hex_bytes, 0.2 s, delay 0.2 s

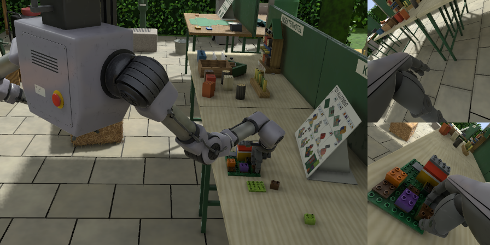R 320 792 1383, 0 100 0, -1 0 100, 26, tips 15 26 124, 22 67 126, 5 67 125, -12 43 56, -28 40 50. L -407 793 1625, 0 100 0, -67 0 -74, 96, tips 15 12 123, 26 -105 124, 5 -106 125, -16 -106 122, -40 -102 103. Base. Camera 819, 2 40 91, 100 -4 0

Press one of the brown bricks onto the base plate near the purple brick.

800800800800800800A8D8007D480380283280380082F801800800800800800800800800800800800800000800800800800800800800800800800800800800800800800800800
